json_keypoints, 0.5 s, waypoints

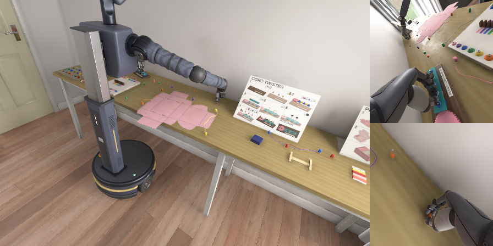R 515 -564 15, 0 0 -100, 97 26 0, 5, tips 15 36 125, 24 54 126, 6 57 125, -10 42 59, -22 40 54. L 556 267 58, 0 0 -100, 17 99 0, 17, tips 16 -29 124, 23 -61 126, 6 -60 125, -10 -43 56, -22 -41 51. Base. Camera -760 -956 723, 72 37 -59, 51 -86 8
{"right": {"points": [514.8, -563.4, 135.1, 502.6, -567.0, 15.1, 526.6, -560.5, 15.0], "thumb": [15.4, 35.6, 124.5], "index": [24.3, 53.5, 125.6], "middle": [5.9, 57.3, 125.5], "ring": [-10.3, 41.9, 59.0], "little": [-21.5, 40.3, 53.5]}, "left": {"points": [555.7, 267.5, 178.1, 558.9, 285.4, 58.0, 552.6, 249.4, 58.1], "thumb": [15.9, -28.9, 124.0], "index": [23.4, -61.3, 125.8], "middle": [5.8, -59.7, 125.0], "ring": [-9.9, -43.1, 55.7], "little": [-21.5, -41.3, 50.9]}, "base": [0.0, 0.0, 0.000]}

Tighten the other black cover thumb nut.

{"right": {"points": [515.2, -563.7, 134.7, 505.3, -566.6, 14.7, 524.6, -561.3, 14.7], "thumb": [15.8, 42.9, 122.5], "index": [23.1, 50.5, 124.5], "middle": [5.7, 53.4, 123.5], "ring": [-9.6, 41.3, 59.7], "little": [-21.1, 40.2, 53.4]}, "left": {"points": [554.3, 268.8, 183.1, 554.3, 292.8, 63.2, 555.6, 246.1, 62.9], "thumb": [15.8, -22.9, 124.2], "index": [23.8, -65.9, 125.7], "middle": [5.8, -66.0, 125.1], "ring": [-10.2, -42.6, 55.8], "little": [-21.0, -40.8, 51.6]}}
